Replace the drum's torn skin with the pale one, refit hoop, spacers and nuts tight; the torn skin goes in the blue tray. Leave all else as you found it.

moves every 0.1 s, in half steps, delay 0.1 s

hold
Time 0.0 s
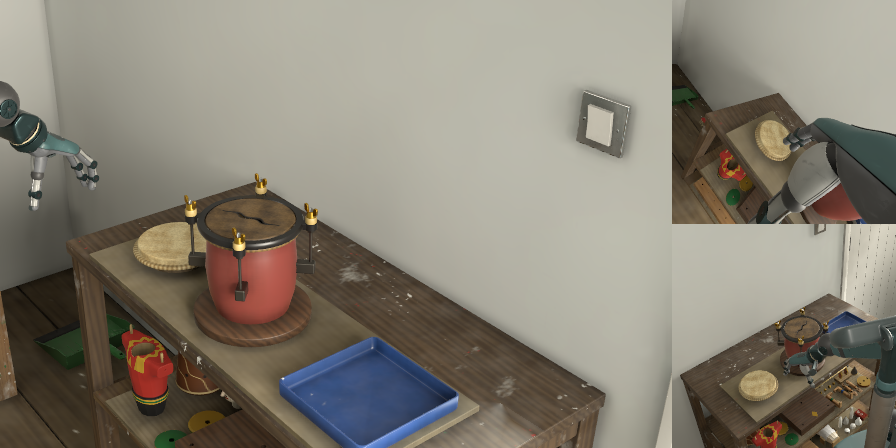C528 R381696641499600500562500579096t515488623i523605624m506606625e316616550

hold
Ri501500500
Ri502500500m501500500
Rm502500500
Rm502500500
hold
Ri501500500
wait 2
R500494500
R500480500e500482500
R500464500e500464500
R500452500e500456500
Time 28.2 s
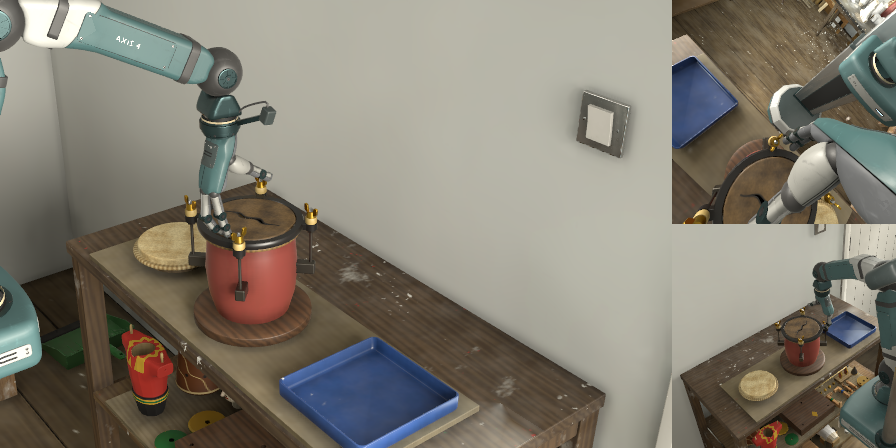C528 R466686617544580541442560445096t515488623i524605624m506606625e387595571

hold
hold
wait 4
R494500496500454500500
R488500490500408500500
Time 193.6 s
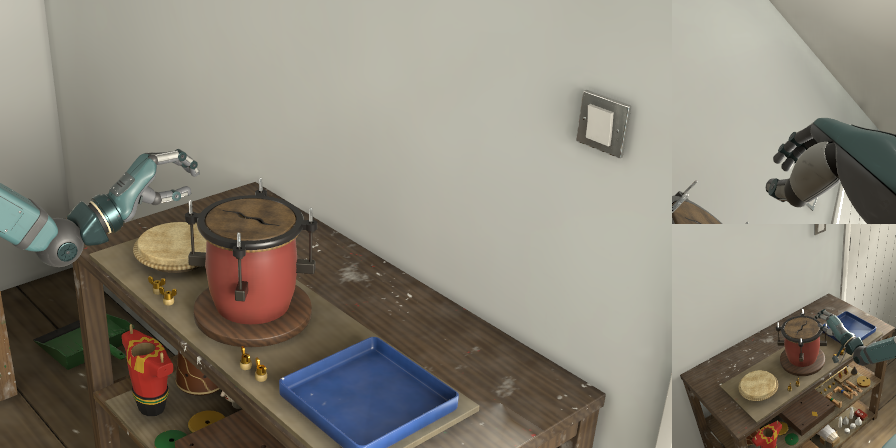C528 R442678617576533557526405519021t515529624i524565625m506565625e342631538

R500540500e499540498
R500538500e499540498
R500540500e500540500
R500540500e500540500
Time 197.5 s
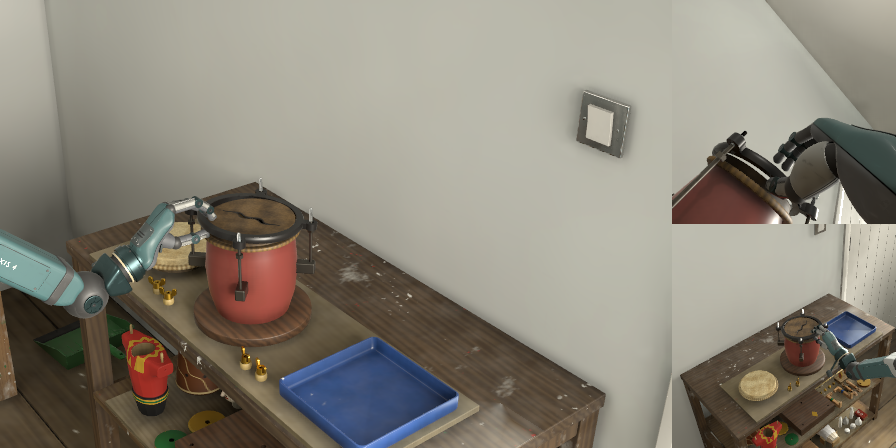C528 R448699621578526557521404516020t515530625i524565625m506565625e347660542

Ri500496500m500496500
Ri500495500m500495500
hold
Ri500495500m500495500
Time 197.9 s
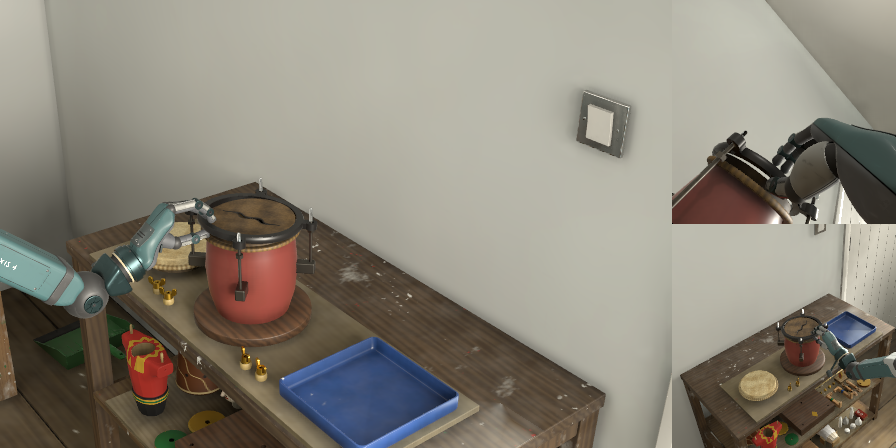C528 R448699621578526557521404516015t515530625i524560625m506560625e347660542

Ri500495500m500495500
Ri500495500m500495500
Ri500495500m500495500
Rt500509498i499498499m500499499
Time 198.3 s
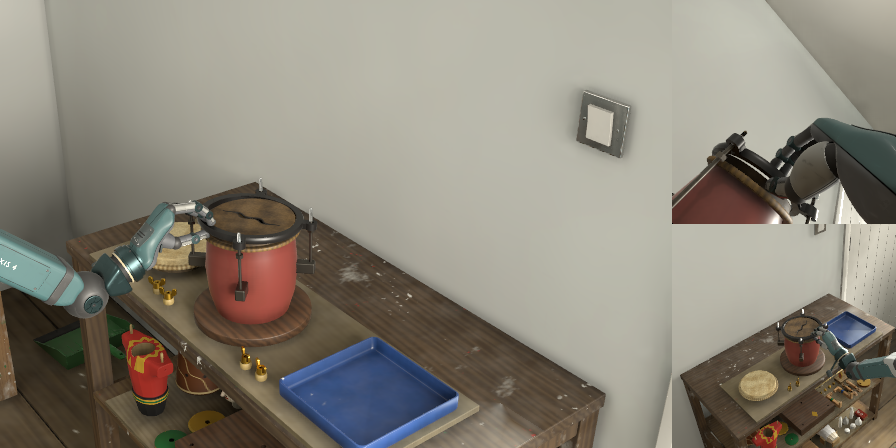C528 R448699621578526557521404516010t515529625i524555626m506555626e347660542

Rt502519494i498495497m500496496
Rt503529489i497491495m499492494
Ri497488495m499489494
Rm499488494
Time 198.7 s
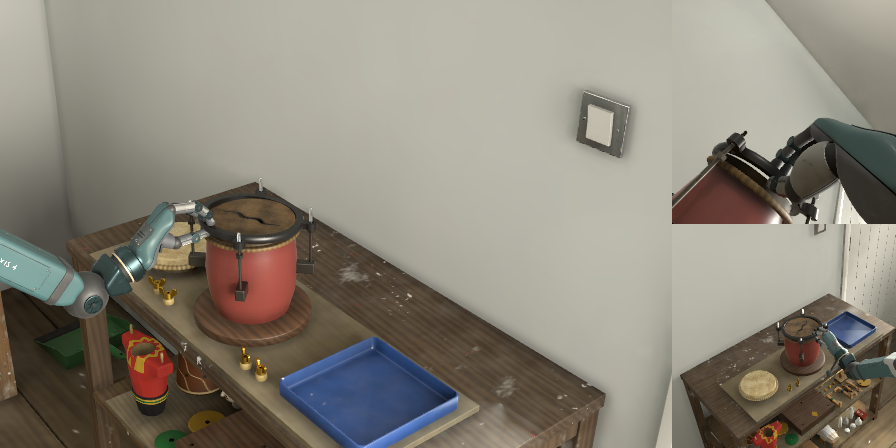C528 R448699621578526557521404516007t515532624i523555625m506555625e347660542

hold
Ri498487494
R500500500500500500500
Rt504525490
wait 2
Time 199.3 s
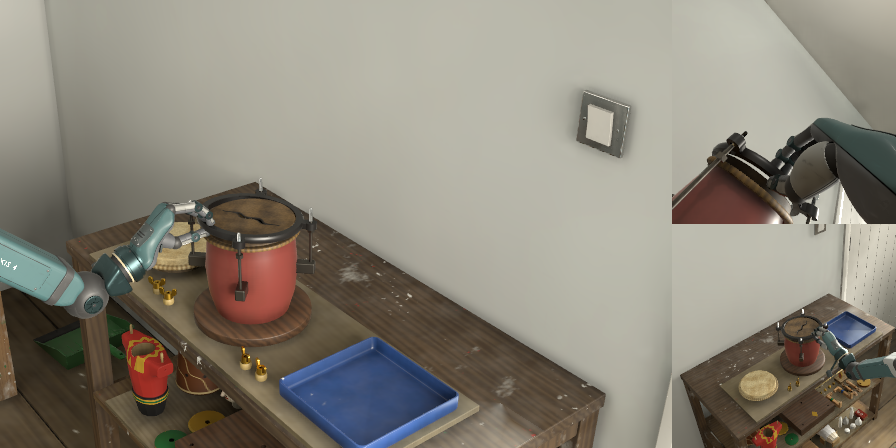C528 R448699621578526557521403515007t515533624i524554625m506554625e347660542

Ri497488495
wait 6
R502502499510500488500
R499504498519500475500
R499506498523500470500
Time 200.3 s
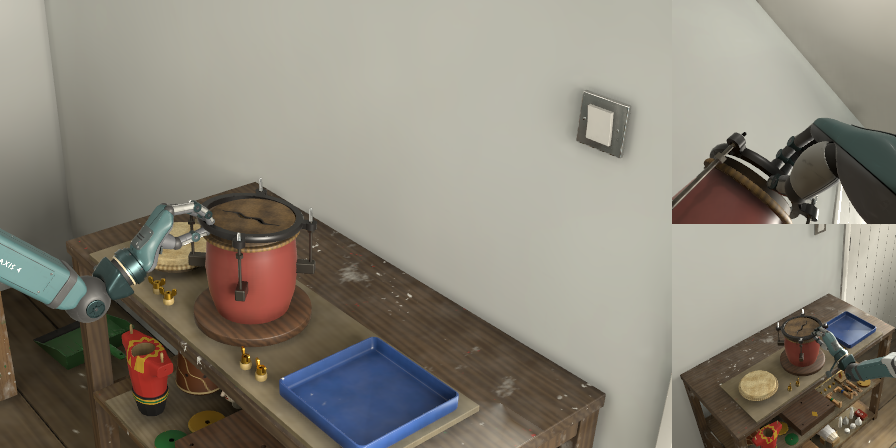C528 R448699621579519558515402511006t515533624i523555625m506554625e349660543

R499504498523500470500
R502504499523500470500
R500502500521500471500
R500500500515500481500
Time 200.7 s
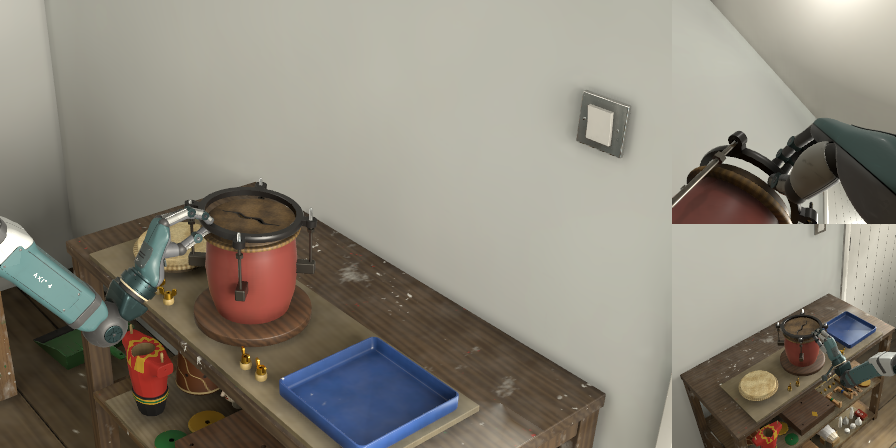C528 R448699621580495559496400497006t516535623i523556626m506555625e361665552

hold
hold
hold
R500490500496500502500
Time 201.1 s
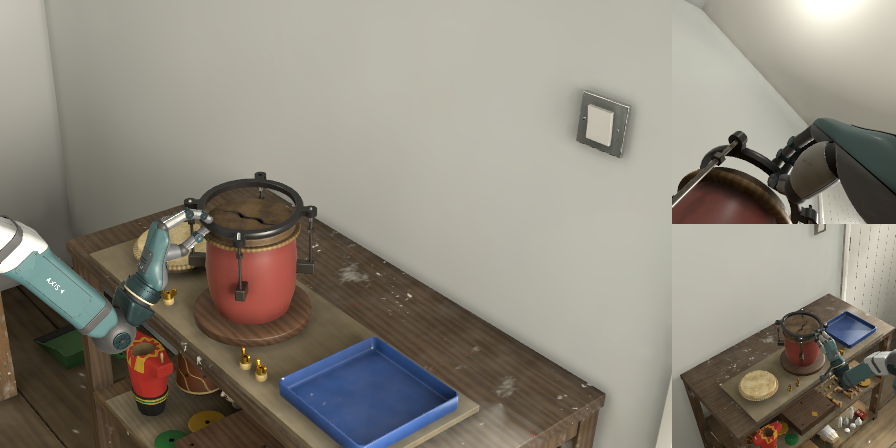C528 R448699621579485559488401491006t516535623i523556626m506555625e366667556

R500480500496500505500
R499472498497500504500
R500472500
R500480500
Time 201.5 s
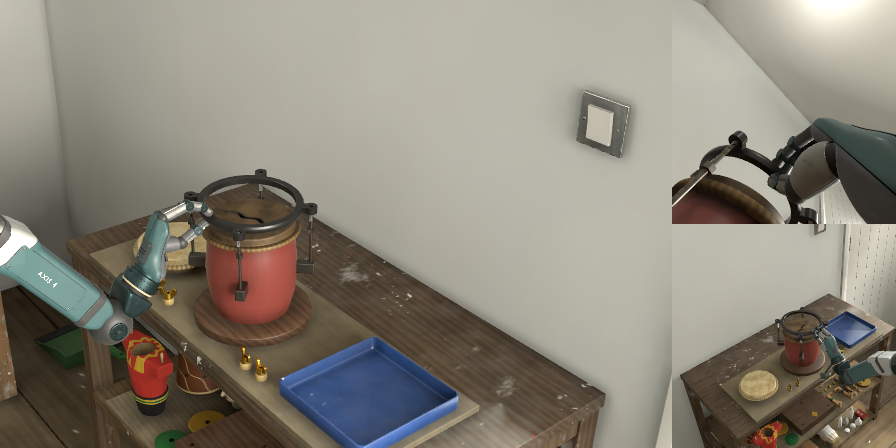C528 R448695621580488559490401493006t516535623i523556626m506555625e362665553

hold
hold
hold
R484498517500496500500
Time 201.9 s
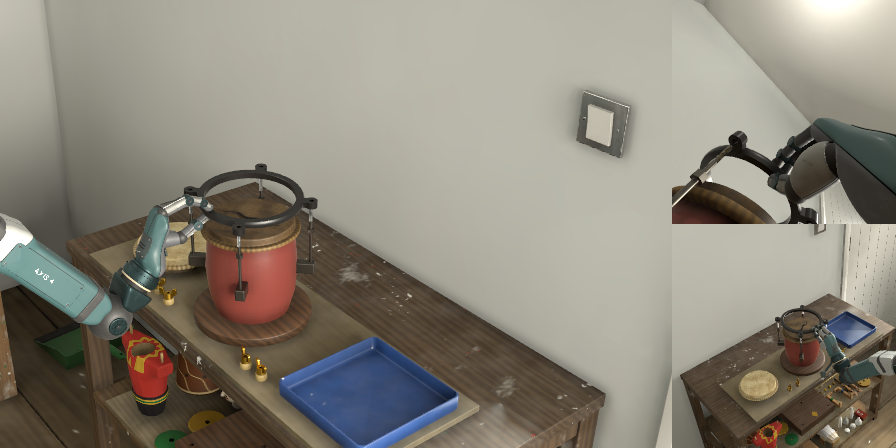C528 R448693621580488559490401493006t516535623i523556626m506555625e361664552

R467498537500490500500
R453496553502486499500
R445494564502482499500
R440492571500480500500
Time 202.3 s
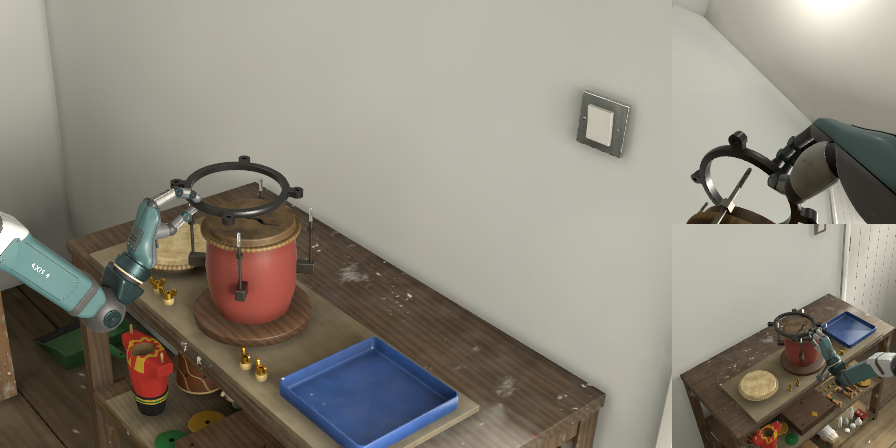C528 R440692630575488565491401492006t516535623i523556626m506555625e359664553

R438492572500480500500
R438494572500480500500
R437494575500480500500
R436494577499482498500
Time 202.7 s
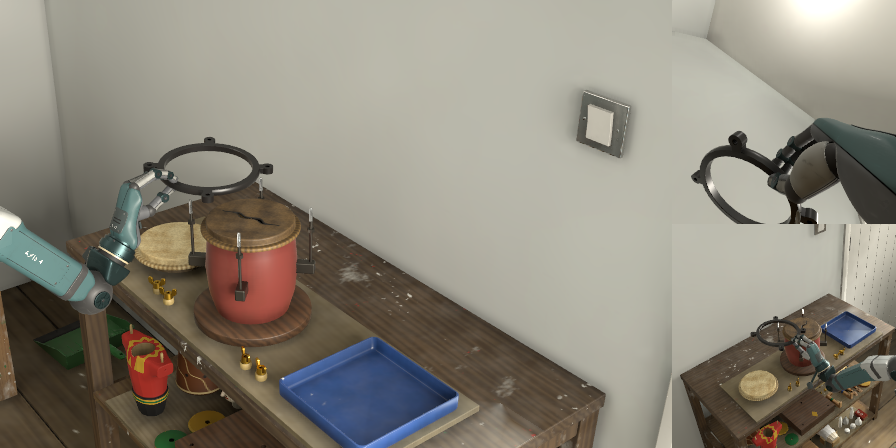C528 R429691643566488574492401491006t516535623i523556626m506555625e357664557

R438496577499482498500
R441508573498482501500
R444526567495484503500
R461552547489488505500
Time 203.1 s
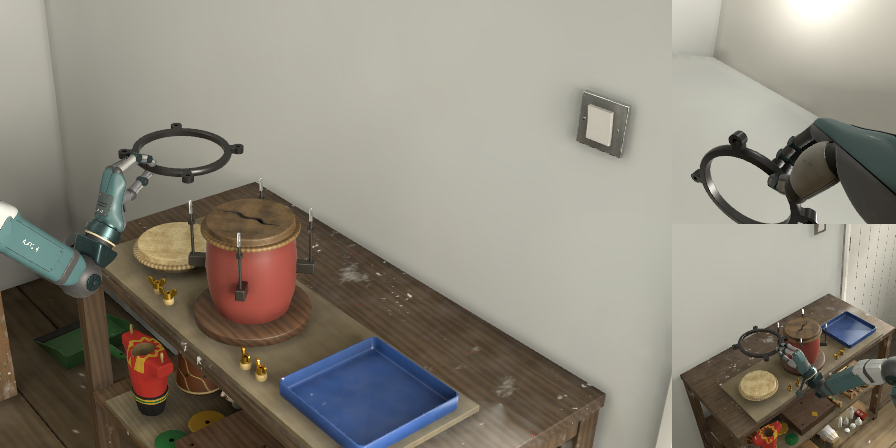C528 R415692661555490583494401491006t516535623i523556626m506555625e355666562

R478574527487494509500
R491580513486498507500
R497580508484500508500
R501580506484500508500
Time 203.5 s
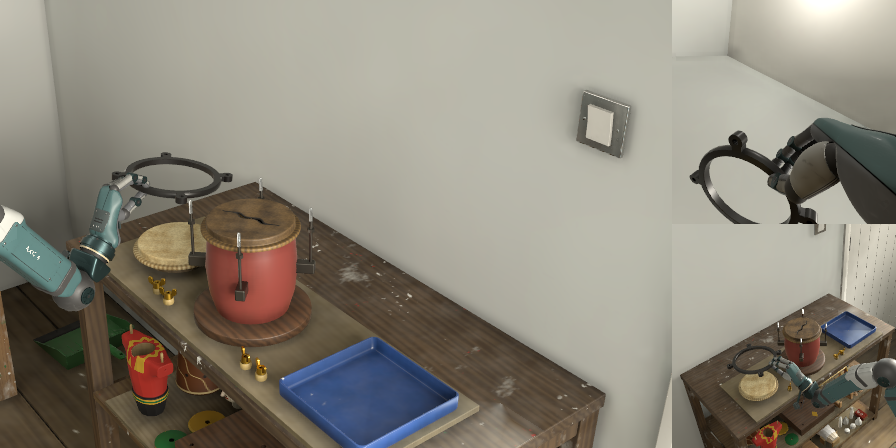C528 R411708667552501585500400501006t516535623i523556626m506555625e357669569

R502578504486500507500
R502570504488500506500
R502556504489500505500
R501530502493500504500
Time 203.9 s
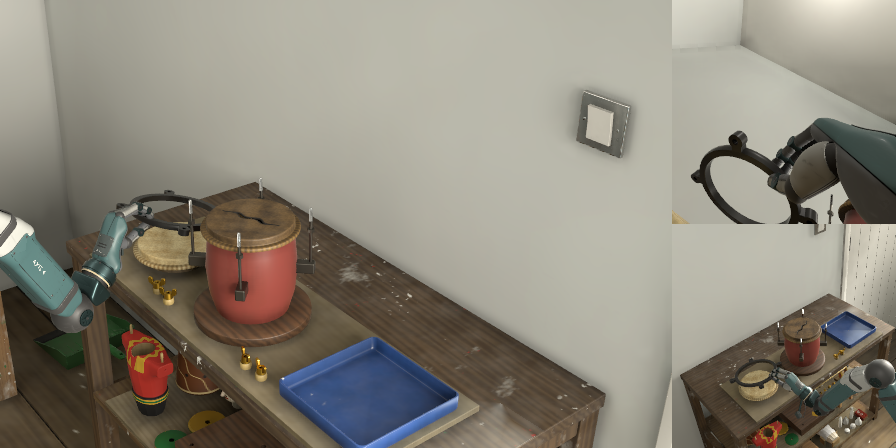C528 R412723668552511585505401510006t516535623i523556626m506555625e360673574

R500510500
hold
hold
R503510501
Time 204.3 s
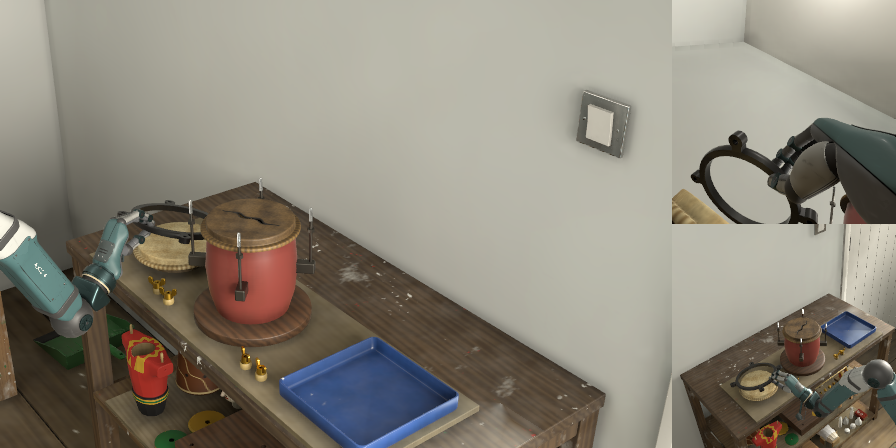C528 R412727668552515584507401514006t516535623i523556626m506555625e360674575

R503524501
R503532501
R500530500
R499524498498500501500
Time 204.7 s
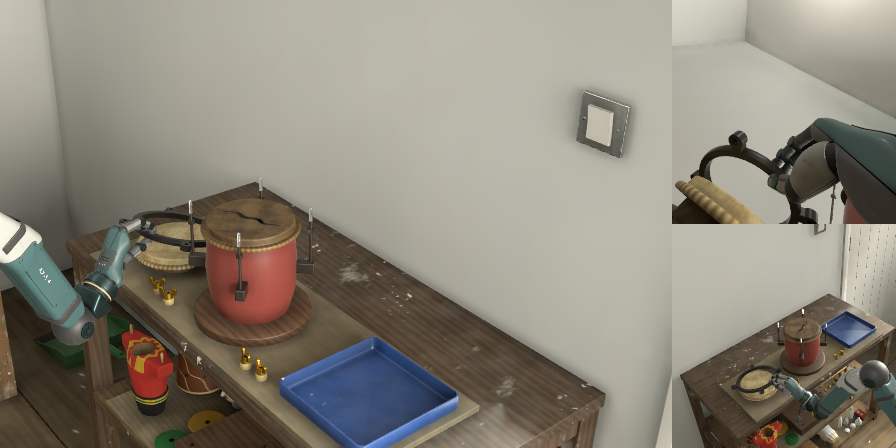C528 R412732668552515584507401514006t516535623i523556626m506555625e362676578

R498520496496500502500
R497518495495500503500
R497518495496500505500
R497516495496500505500
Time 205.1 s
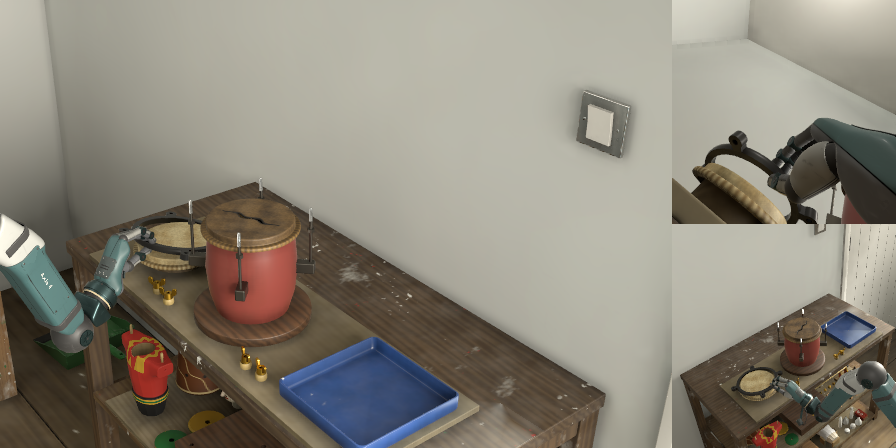C528 R412737667551518584508402517006t516534623i523556626m506555625e363678580

R498516496495500503500
R499510498
R499504498498500501500
hold
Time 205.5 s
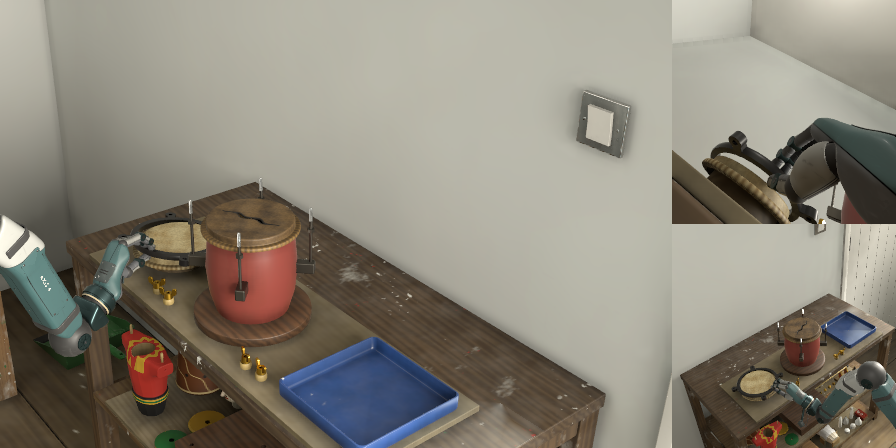C528 R411739667551521583510402519006t516534624i523555626m506555625e363678580

hold
Rt503518493i498490496m499491495
Rt501506499i499497499m500497499
Rt500499500i500501500m500501500
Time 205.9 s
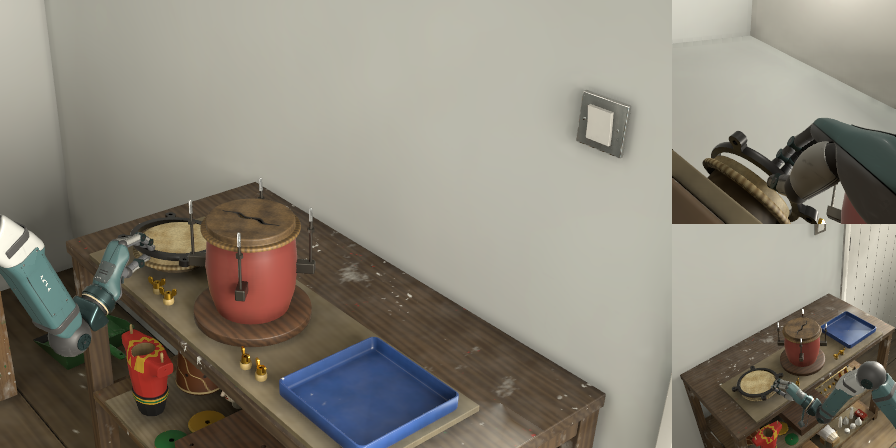C528 R411739667551521583510402519006t516534624i523555626m506555625e363678580

Rt500497500i500503500m500504500
Rt500496499i500506500m500506500
Rm500504500
Ri500503500
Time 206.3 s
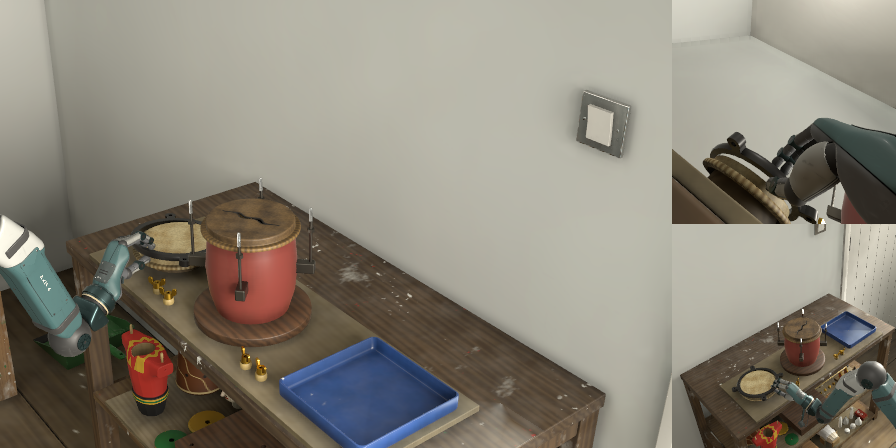C528 R411739667551522583510402519015t516529624i523559626m506559625e363678580

hold
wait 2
R498504496
R497510495
R496512493496500502500
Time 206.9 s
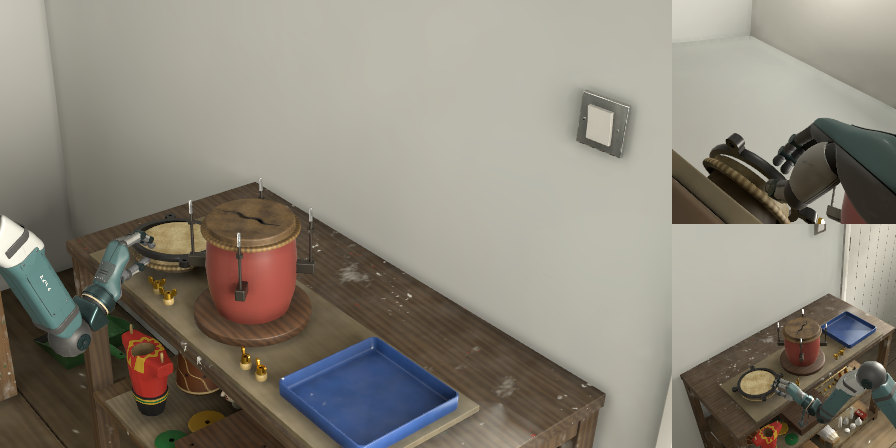C528 R411740666551522583510402519018t516527623i523561626m506560625e363678580

R496510493493500504500
R496510493490500507500t500499501
R496510493489500510500i500501500m500502500
R494506488492500506500t500502501i501502500m500503500
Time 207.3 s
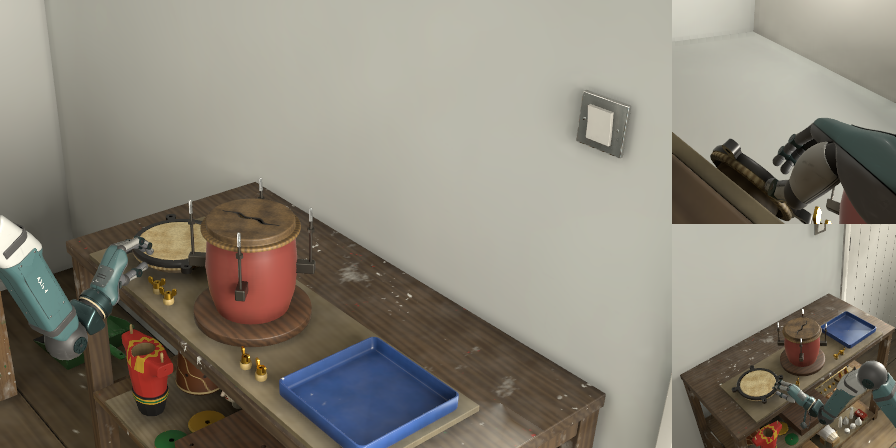C528 R410742665550527582513404524018t516528623i523561626m506560625e363677579

R489500483494500505500
R487486480496500505500t499502500
R486468478495500503500m501501500
R489446483488500506500
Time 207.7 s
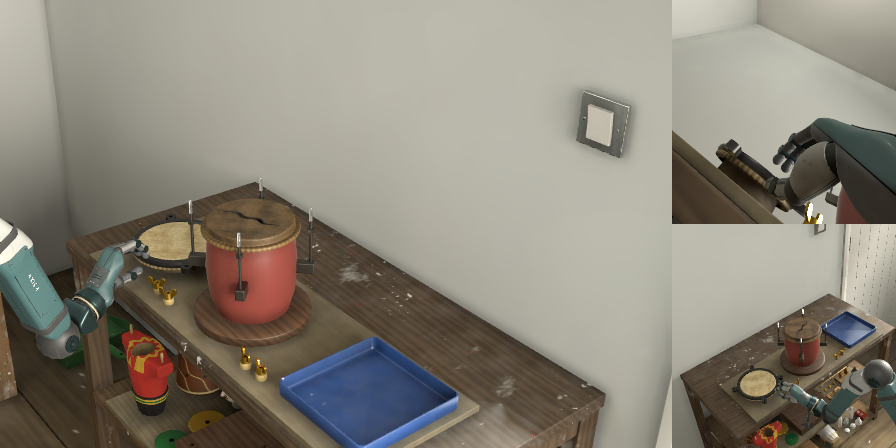C528 R408742661549533581517406528018t516529624i524563626m506563625e360673574

R495428489483500511500
R496428493483500511500
R497442495484500508500
R498466496491500505500
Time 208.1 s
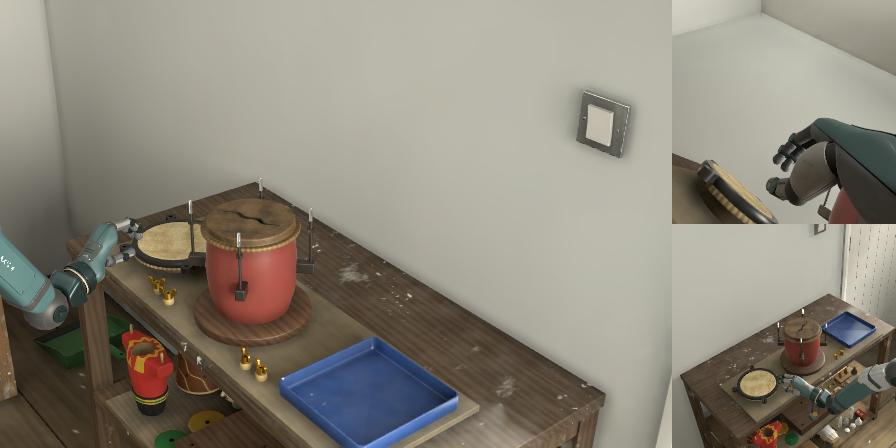C528 R407731659547543578522409536018t515530624i524563626m507564625e350663558

R499488498
hold
hold
R516490478502506499500t500494500i500507500m500506500
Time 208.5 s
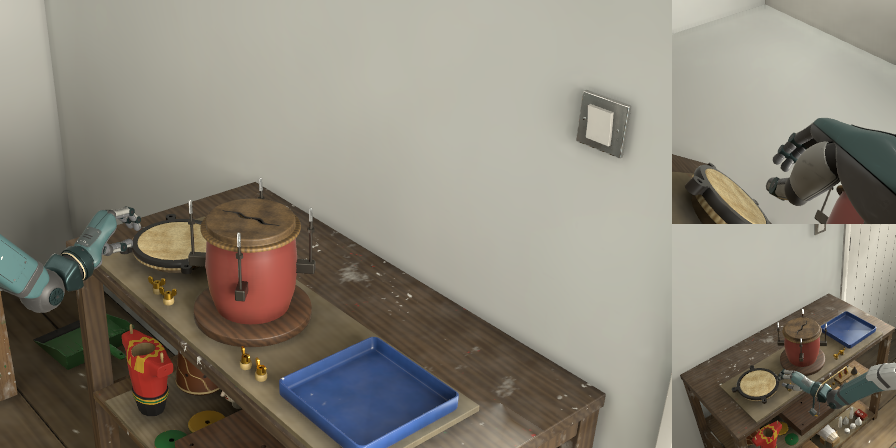C528 R406726658545548575525412541018t515530624i524563626m507564625e347661553

R535480455504510498500
R550470434507516496500
R558468424506520495500
R561466417506522495500
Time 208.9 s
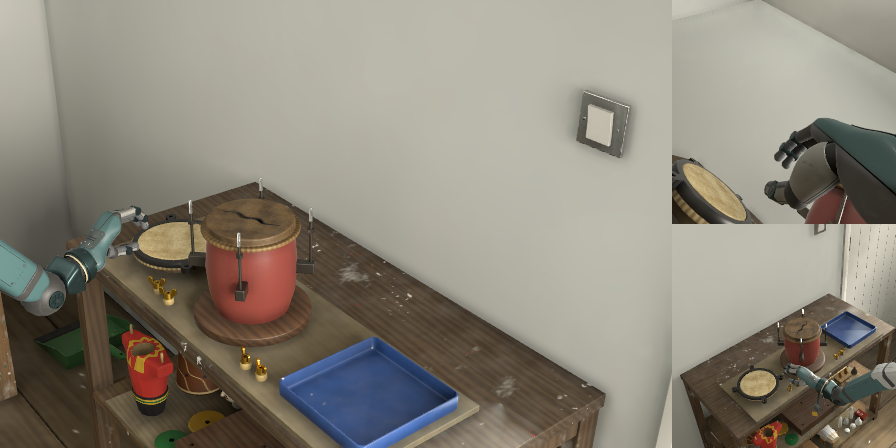C528 R412722650551545573526411537029t515525624i524570626m507569625e346660548

R563464416508522494500
R566466417508522494500
R566464417507524492500
R565464415505524493500
